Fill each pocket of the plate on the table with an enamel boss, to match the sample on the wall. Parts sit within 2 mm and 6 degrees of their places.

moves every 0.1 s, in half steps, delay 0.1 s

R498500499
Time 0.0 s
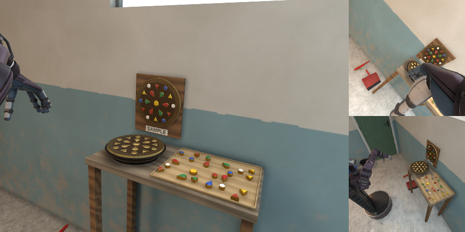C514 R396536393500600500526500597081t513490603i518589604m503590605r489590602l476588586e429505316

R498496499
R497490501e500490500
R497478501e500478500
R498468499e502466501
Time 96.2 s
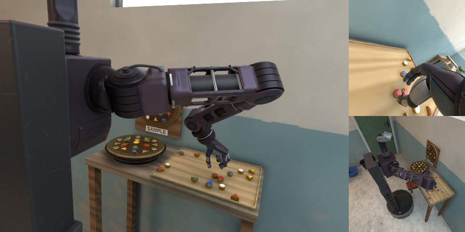C514 R545586426499600500599501511032t512517605i520561605m506561605r491534555l482533550e550506373

R511516483501506498500
R500510494499502497500
R497504501
hold
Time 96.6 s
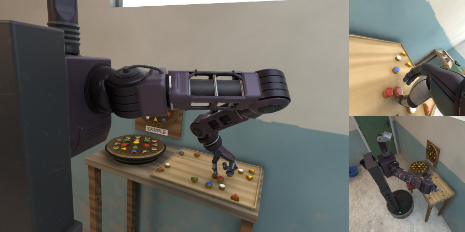C514 R547589423500600500600500508032t512517605i520561605m506561605r491534555l482533550e550508372

R497500501
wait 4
R497498501
hold
hold
hold
R498512499500508500500
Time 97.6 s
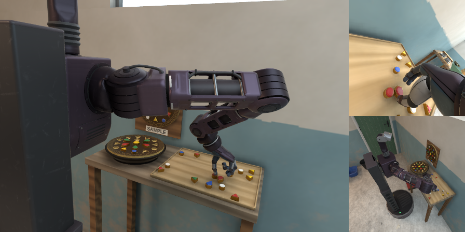C514 R547589423500600500600500508032t512517605i520561605m506561605r491534555l482533550e550508372

R498524499500516500500
R497524501500514500500
R497514501
R498506499
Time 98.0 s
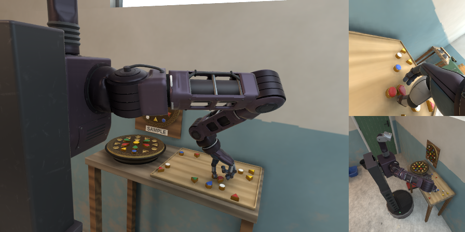C514 R547593423500600500600500500032t512517605i520561605m506561605r491534555l482533550e550509377

hold
hold
hold
Rt501505500i500496500m500495500
hold
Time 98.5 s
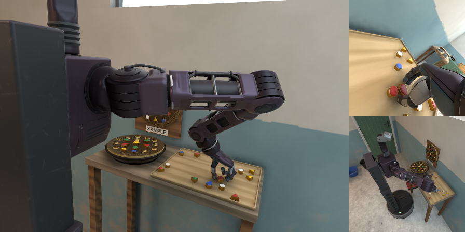C514 R547594423500600500600500500032t512517605i520561605m506561605r491534555l482533550e550509377

Rt500505500i500496500m500494500
Rt500505500i500496500m500495500
Ri500496500
Rt500504500i500496501
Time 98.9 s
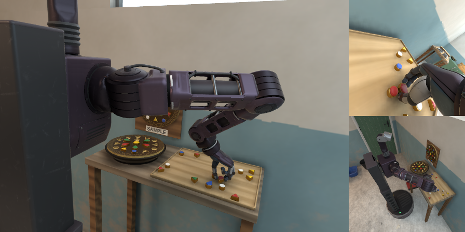C514 R547594423500600500600500500019t513523605i520556605m506554606r491534555l482533550e550509377

Rt500504499i500499500m500498499
Rt501509497i500498499m499495498r500500498l501500499
Rt501512496i499496498m499494497l501500498
Rr500500497
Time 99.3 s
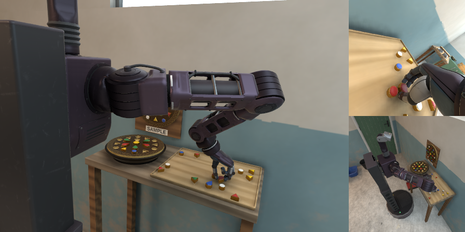C514 R547594423500600500600500500017t513525604i520555605m505553605r491534554l482533549e550509377

R498494499500496500500i499495498l500500498
R497488501500492500500t501512497i499493498m500493498r500500498l500500498
R498480499500488500500r500500498
R498474499500486500500r500500498l500501498
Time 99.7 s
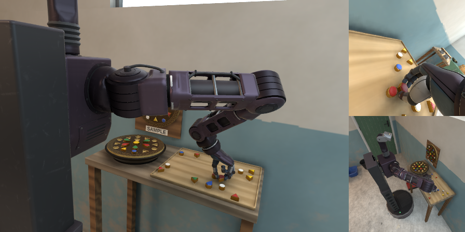C514 R547592423500600500600500505016t513525604i519555605m505553605r491534551l482533546e550508374

R493472508501486498500
R483474521501490498500t500512496r500501498l500501498
R469478541500492500500e494474547
R456480562500492500500e487472578
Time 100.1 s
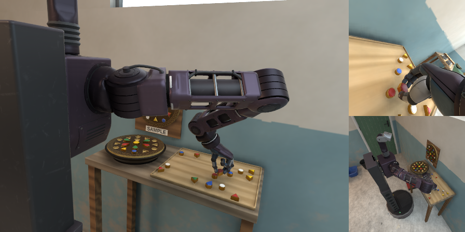C514 R545587425500600500599500512016t513525604i519555605m505553605r492534549l482535544e550507373

R441480580500490500500r500501498l500501499e475472602
R426482589500488500500e465474611
R415480596500484500500e456476612
R407482595500484500500e447478608
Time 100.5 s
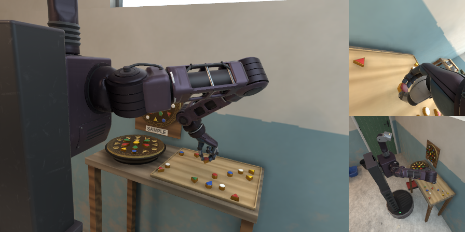C514 R533583443500600500598500520016t512525604i519554605m505553605r492535548l481536543e546501393

R405482590499484502500e430470608
R401484584502484501500e417462603
R396484580502484501500e410466594
R391484576500482500500e410482581
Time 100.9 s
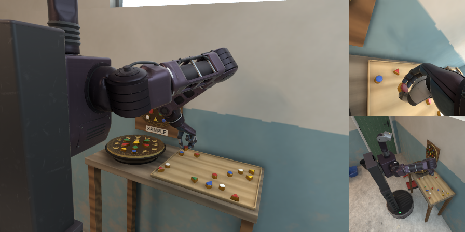C514 R510580463500600500595500533016t512525604i519554605m505553605r492535547l481536543e526494421

R390486569500482500500e403482572
R388490562502482501500e403484561
R382490555502482501500
R377492551500482500500
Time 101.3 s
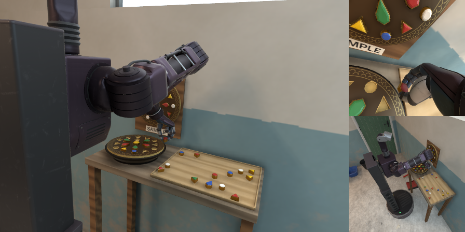C514 R487578477500600500590500544016t512525604i519554605m505553605r492535547l481536543e507491434

R381496542500484500500
R393500531502486501500
R415506520502488501500
R441510514502492501500e470538516
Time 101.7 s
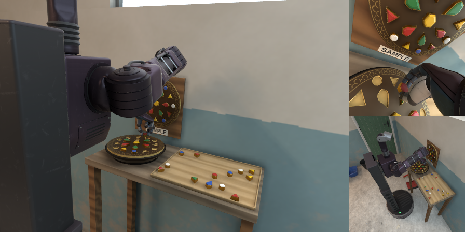C514 R465578485500600500585500553016t512525604i519554605m505553605r492535547l481536543e492496441

R466512506e492538510
R487514501500498500500
R498510499
R500506500
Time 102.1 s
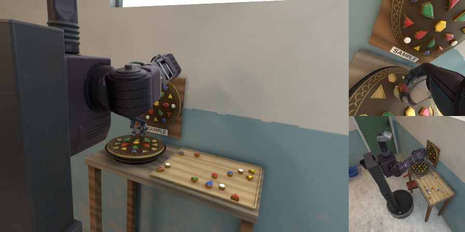C514 R461581486500600500583500555016t512525604i519554605m505553605r492535547l481536543e490502443

hold
R499500497
hold
hold
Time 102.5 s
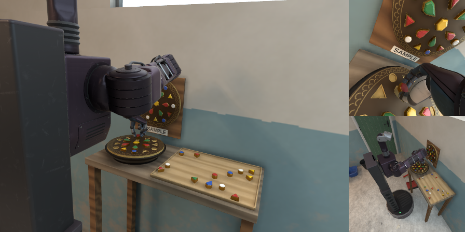C514 R461581486500600500584500555016t512525604i519554605m505553605r492535547l481536543e490502443

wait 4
R499500497
hold
hold
hold
R494502498500488500500
R493504497500478500500
R494508498500482500500
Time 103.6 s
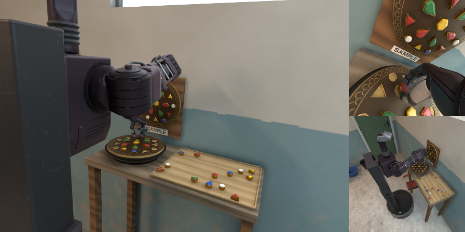C514 R461582485500600500580500559016t512525604i519554605m505553605r492535547l481536543e491502442

R499510497
R499510497
R498506499t500511497m500493497r500501499
R498504499
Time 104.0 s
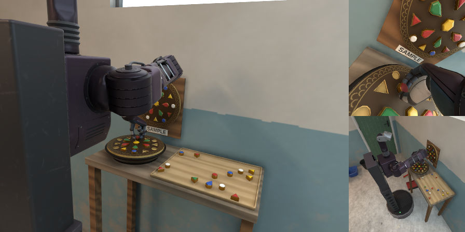C514 R460584485500600500577500564016t513525604i519555605m505553605r492535547l481536543e492503442

hold
hold
hold
R498500499
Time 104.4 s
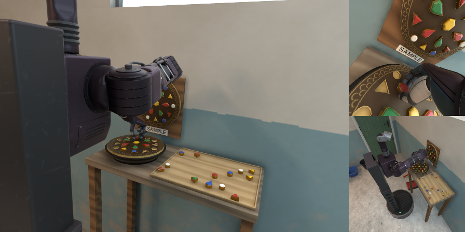C514 R460584485500600500577500564016t513524604i519554605m505552605r492536547l481536543e492503442

hold
R498502499
hold
hold
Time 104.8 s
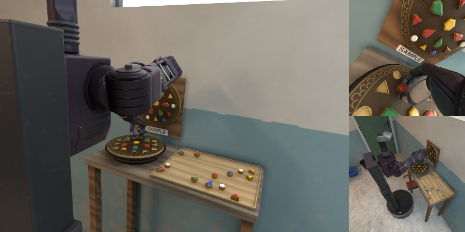C514 R460584485500600500577500564016t513524604i519554605m505552605r492536547l481536543e492503442

Rt499509498i500496499m500496498
R498500499500502500500t499503499i500498499m500498499
Rt500499500i500501500m500501500
R498496499t500497500i500503500m500503500
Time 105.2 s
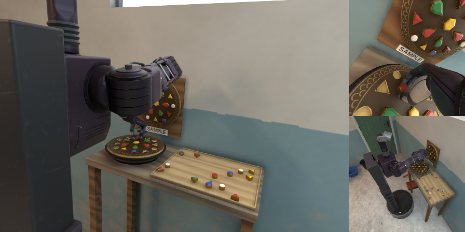C514 R460584486500600500578500563017t513524604i520555605m505553605r492536547l481536543e491503442

R501482498t500495500i500505500m500505500
R508468497t500494500i500507500m500509500r500499503l500499503e503460493
R536468490t500496500i500504500m500507500l501498504e518450486
R569478484500504500500m500504500r500498506l500499503e545460479
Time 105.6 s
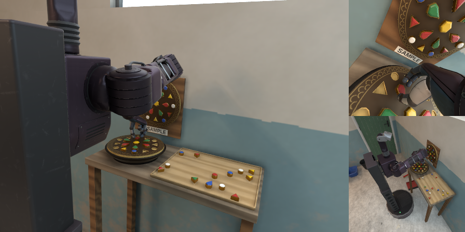C514 R461581485500600500578500563027t513519604i520560605m505558605r492536547l481535544e492500442

R598490480500510500500r500499503l501498503e569474471
R612498477500512500500e578484466
R617504475500512500500r500500502l501499502e582490459
R617506475500510500500e585500454
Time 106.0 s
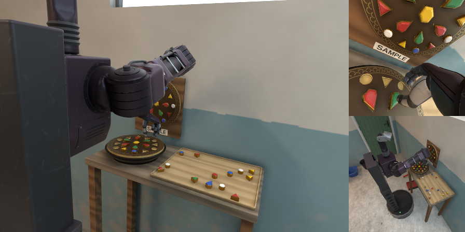C514 R482579481500600500581500558032t513517604i520562605m505562605r492534552l482533548e509493434

R615508476500510500500l500500501e582510450
R617512475501512498500r500500502l500500501e576512448
R615516474499512497500l500500501e570518448
R612518477498510499500e573532440
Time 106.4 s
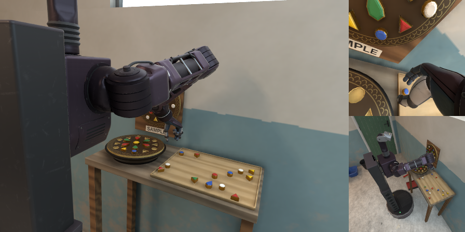C514 R507581476500600500586500551032t513517604i520562605m505562605r492534554l482533549e525496423

R600522479500510500500e562540445
R586524482501508498500e553540448
R559524486501506498500e536540463
R535522492
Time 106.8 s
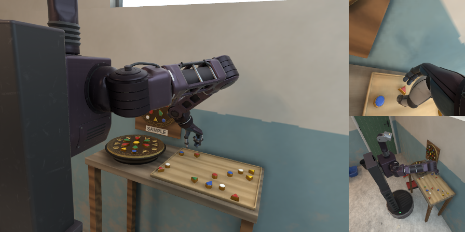C514 R527586472500600500589500546032t513517604i520562605m505562605r492534555l482533550e536504412

R515518495
R503512499
hold
hold
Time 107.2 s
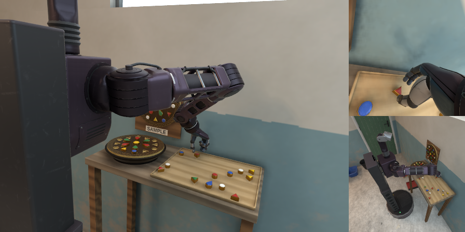C514 R531589471500600500589500545032t513517604i520562605m505562605r492534555l482533550e537506412

hold
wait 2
R496498500500502500500
hold
hold
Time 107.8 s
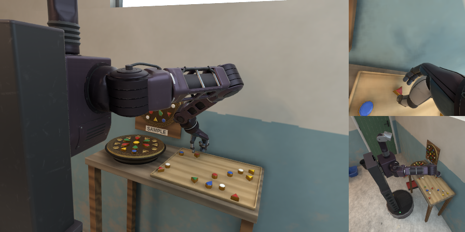C514 R530589471500600500590500545032t513517604i520562605m505562605r492534555l482533550e536506412

hold
R499510497t500502500m500499500
R499522497t500507499i500498500m500497499r500500499l500500499
R498522499500502500500t500501500i500500501m500499500r500500501l501500500e503526499
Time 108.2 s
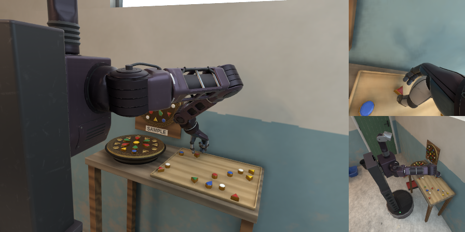C514 R531592471500600500590500544029t513519604i520561605m505561605r492534555l482533550e536508412

R498516499t500505499i500497500m500497499r500500499l500500499e503524497
Rt500499500i500499500m500500501r500500501l500500501e504514495
Rt500505499i500497499m500498499r500500499l500500499
Rt500499501i500499500m500500501r500500501l500500501
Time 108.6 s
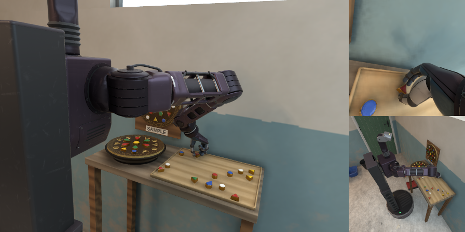C514 R531594471500600500590500544025t513522604i520559605m505559605r492534555l482533550e537511412

Rt500505500i500497500m500498500r500500499l500500499
Rt500497501i500501501m500501501r500500501l500500501
Rt500503500i500498500m500498500r500500499l500500499
Rt500503500i500495500m500495500r500500501l500500501
hold
Rt500503500i500495500m500495500
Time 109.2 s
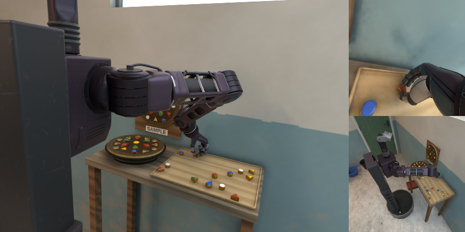C514 R531594471500600500590500544017t513525604i520555605m505556605r492534555l482533550e537511412

Rt500503500i500495500m500495500
hold
Rt500502499i500499499m500499499r500500499l501500499
Rt500504499i499499499r500500498l501500498
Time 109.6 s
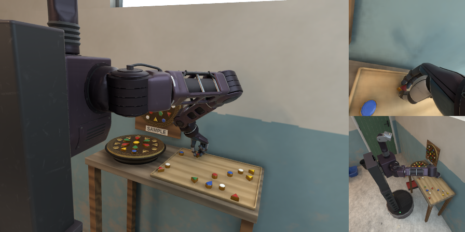C514 R531594471500600500590500544012t513527604i520551606m505551606r492534556l482533550e537511412

R496488499t500506498i499497499m500498499r500500497
R496470500l500500498
R478456507500504500500t501505499r500500498l500500498
R449454515500508500500m500497499r500500498
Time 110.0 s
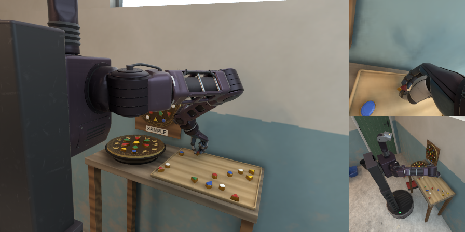C514 R530590471500600500590500543011t513528604i520551605m505552605r492534553l482533548e537510411

R415458525500514500500l500501498e452470556
R392462535500518500500r500501498e419448582
R378468538498522499500e388440594
R376472537498524499500e370440587
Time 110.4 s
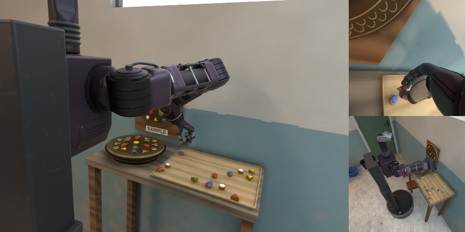C514 R509581478499600500595501532011t513528604i520551605m505551605r492534550l482534546e522500427

R375474539501524498500e367458572
R375478539501522498500e379488556
R380486537500520500500e390510545
R393494531499518502500e399514534
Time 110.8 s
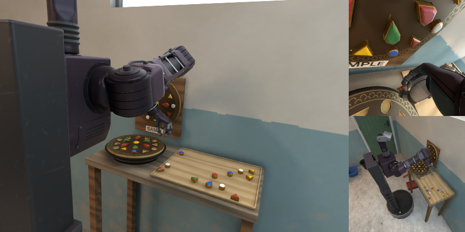C514 R484577487500600500599500516011t513528604i520551605m505551605r492535550l482534546e496495440

R415504525499516502500e411516523
R440512515500510500500e436522516
R467516508e461522511
R489516502502502501500
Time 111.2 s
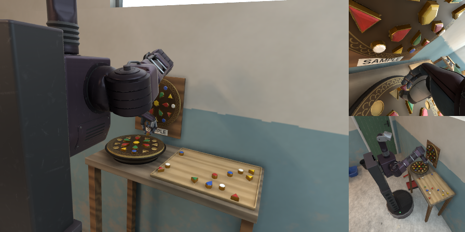C514 R471579491500600499600500508011t513528604i520551605m505551605r492535550l482534546e483498443

R498510499
R501506498
hold
hold
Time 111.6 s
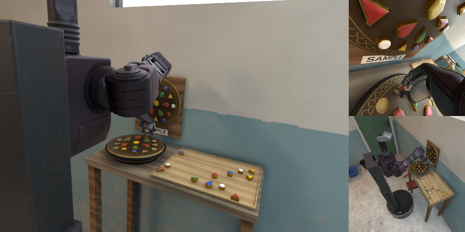C514 R471581491500600500600500507011t513528604i520551605m505551605r492535550l482534546e482501444

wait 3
R499500497
hold
hold
R501498498
hold
hold
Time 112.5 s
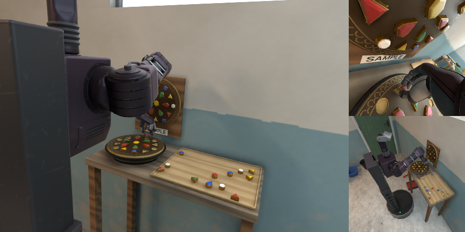C514 R471581491500600500600500507011t513528604i520551605m505551605r492535550l482534546e482501444

R496506499500496500500
R496512499501492498500
R496512499e506516502
R498510499500498500500
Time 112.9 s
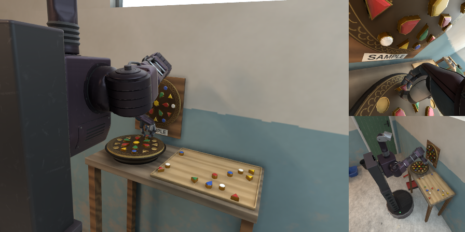C514 R471583491500600500599500511011t513528604i520551605m505551605r492535550l482534546e482502444

Rt499505499
hold
hold
hold
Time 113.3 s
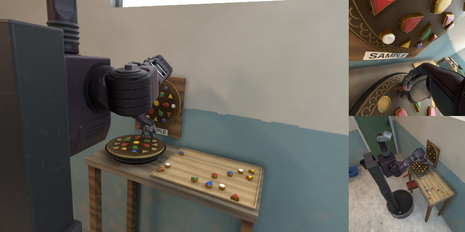C514 R471584491500600500599500511011t512527604i520551605m505551605r492535550l482534546e483503444

R498502499
hold
hold
R499500497500498500500t500504499m500499500
